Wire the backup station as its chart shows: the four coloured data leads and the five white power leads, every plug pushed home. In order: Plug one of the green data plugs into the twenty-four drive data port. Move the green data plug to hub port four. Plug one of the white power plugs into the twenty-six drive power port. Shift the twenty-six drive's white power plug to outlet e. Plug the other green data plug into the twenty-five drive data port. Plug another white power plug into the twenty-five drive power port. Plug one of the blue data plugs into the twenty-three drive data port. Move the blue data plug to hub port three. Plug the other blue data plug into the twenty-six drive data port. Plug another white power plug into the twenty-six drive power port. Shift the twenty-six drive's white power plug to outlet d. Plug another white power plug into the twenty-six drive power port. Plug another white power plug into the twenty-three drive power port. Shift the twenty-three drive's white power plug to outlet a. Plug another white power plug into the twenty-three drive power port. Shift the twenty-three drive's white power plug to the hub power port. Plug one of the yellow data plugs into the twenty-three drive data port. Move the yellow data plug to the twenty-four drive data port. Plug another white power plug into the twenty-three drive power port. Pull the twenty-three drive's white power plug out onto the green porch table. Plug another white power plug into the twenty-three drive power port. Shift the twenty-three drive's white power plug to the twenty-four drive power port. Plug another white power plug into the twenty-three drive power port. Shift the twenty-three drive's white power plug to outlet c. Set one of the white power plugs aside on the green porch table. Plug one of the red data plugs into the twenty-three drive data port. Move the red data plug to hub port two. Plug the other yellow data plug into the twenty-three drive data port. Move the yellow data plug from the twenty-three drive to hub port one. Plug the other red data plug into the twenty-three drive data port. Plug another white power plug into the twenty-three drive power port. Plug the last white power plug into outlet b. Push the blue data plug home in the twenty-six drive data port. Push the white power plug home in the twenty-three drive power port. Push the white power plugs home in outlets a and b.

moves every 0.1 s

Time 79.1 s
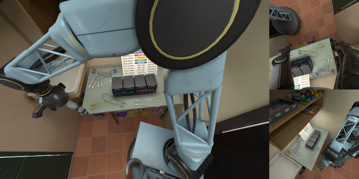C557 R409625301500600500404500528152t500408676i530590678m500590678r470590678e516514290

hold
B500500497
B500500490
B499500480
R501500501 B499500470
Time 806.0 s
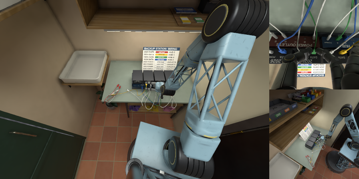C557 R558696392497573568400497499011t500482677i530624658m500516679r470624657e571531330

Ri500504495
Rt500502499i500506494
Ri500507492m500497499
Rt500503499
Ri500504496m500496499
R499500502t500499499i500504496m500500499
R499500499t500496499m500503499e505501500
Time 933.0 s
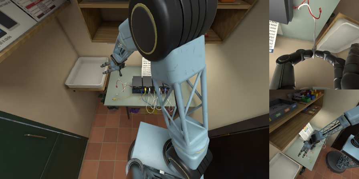C557 R458652412476582552405491470003t500485659i530621661m500511661r470626655e514519301

R503464500500496504500
R502465500500496504500
R501466499501496503500e528488493
R502466499502496503500e524489490
R500466498502496503500
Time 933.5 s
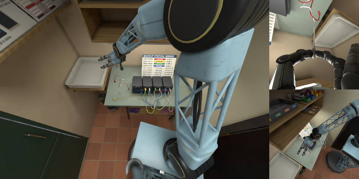C557 R459634412468579553408487463003t500485659i530621661m500511661r470626655e530512297

R501466497502495502500
R500465496503494502500
R499466494505494501500
R498467492506493501500
R496468489506492500500
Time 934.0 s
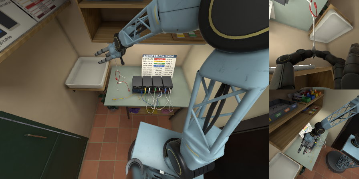C557 R458617409460574555413489452003t500485659i530621661m500511661r470626655e541507290

R497469489507492499500
R496469489507492499500
R496471490507492499500
R498474493506493499500
R499478495505494499500
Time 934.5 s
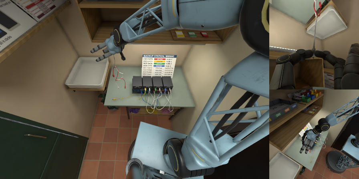C557 R456602404455568557420497440003t500485659i530621661m500511661r470626655e548504281

R499482496503496499500
R499487498502497499500
R500492499
R501497500501499500500
hold
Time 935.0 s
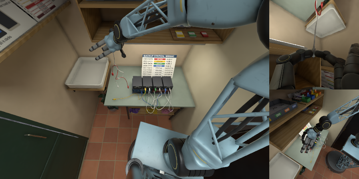C557 R456598403453567558422500437003t500485659i530621661m500511661r470626655e550503279

hold
R500500500
hold
hold
hold
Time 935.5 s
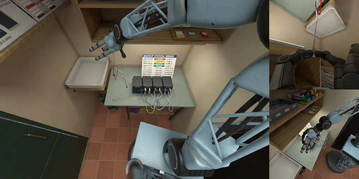C557 R456598403453567558422500437003t500485659i530621661m500511661r470626655e550503279

hold
hold
hold
hold
hold
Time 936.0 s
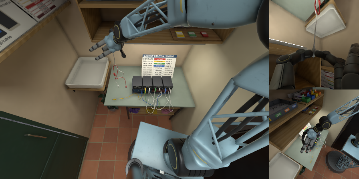C557 R456598403453567558422500437003t500485659i530621661m500511661r470626655e550503279

hold
hold
hold
hold
hold
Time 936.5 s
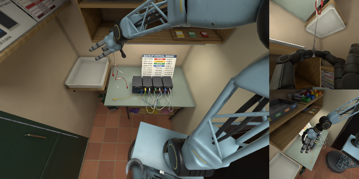C557 R456598403453567558422500437003t500485659i530621661m500511661r470626655e550503279

hold
hold
hold
hold
hold
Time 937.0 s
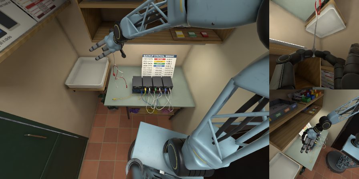C557 R456598403453567558422500437003t500485659i530621660m500511661r470626655e550503279

hold
hold
hold
hold
hold
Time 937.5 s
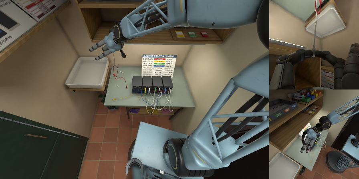C557 R456598403453567558422500437003t500485659i530621660m500511661r470626655e550503279

hold
hold
hold
hold
hold
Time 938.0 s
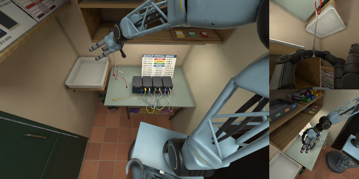C557 R456598403453567558422500437003t500485659i530621660m500511661r470626655e550503279

hold
hold
hold
hold
hold
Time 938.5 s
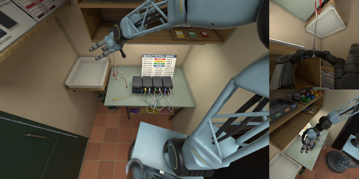C557 R456598403453567558422500437003t500485659i530621660m500511661r470626655e550503279

hold
hold
hold
hold
hold
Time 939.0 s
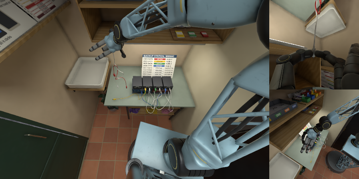C557 R456598403453567558422500437003t500485659i530621660m500511661r470626655e550503279

hold
hold
hold
hold
hold
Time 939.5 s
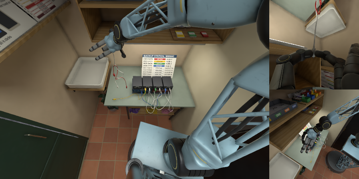C557 R456598403453567558422500437003t500485659i530621660m500511661r470626655e550503279

hold
hold
hold
R498503501
R496506503
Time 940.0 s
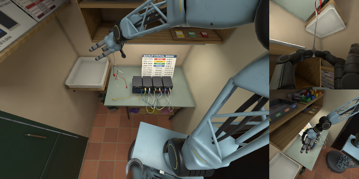C557 R455598403453567558422500437003t500485659i530621660m500511661r470626655e550503279

R494510505
R494512506
R493514507
R491515508
R490517508
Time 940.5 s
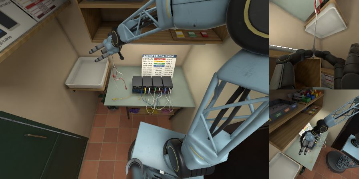C557 R451605407453567558422500437003t500485659i530621660m500511661r470626655e547505286

R491517508
R492515507
R492514507
R493512506
R494511505
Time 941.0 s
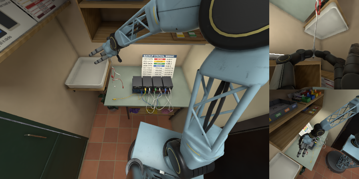C557 R447613411453567558422500437003t500485659i530621660m500511661r470626655e542508292

R495508504
R497505503
R499503502
hold
hold
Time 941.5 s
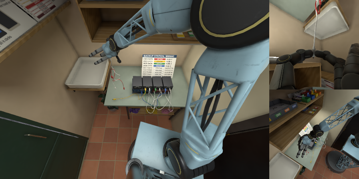C557 R446615412453567558422500437003t500485659i530621660m500511661r470626655e540509295

hold
hold
hold
hold
hold
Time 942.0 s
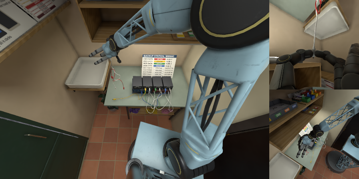C557 R446615412453567558422500437003t500485659i530621660m500511661r470626655e540509295

hold
hold
hold
hold
hold
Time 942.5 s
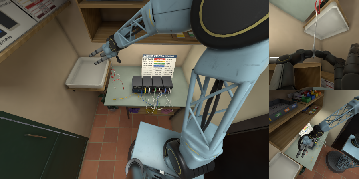C557 R446615412453567558422500437003t500485659i530621660m500511661r470626655e540509295

hold
hold
hold
hold
hold
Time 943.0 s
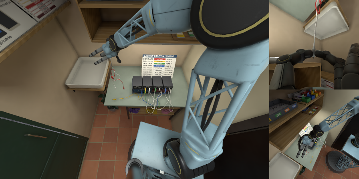C557 R446615412453567558422500437003t500485659i530621660m500511661r470626655e540509295

hold
hold
hold
hold
hold
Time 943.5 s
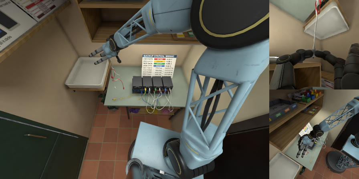C557 R446615412453567558422500437003t500485659i530621660m500511661r470626655e540509295

hold
R500534499
R500555499
R499511501
R500451501500500500500
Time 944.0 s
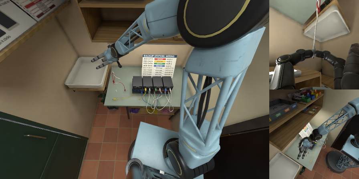C557 R446622412453567558422500437003t500485659i530621661m500511661r470626655e538512298

R504476496
R504540496
R498523504
R495463504e511491483
R504475495e505495492
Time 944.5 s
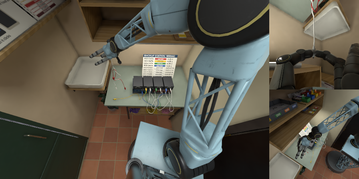C557 R447615412453567558422500437003t500485659i530621661m500511661r470626655e543510295

R509536491
R508520503
R494459506e511491483
Re513489479
R505484492
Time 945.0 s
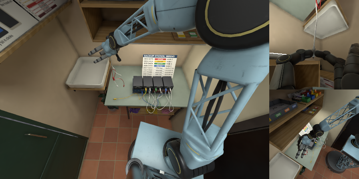C556 R447612412453567558422500437003t500485659i530621661m500511661r470626655e542509295

R507512501
R498510505
hold
hold
hold
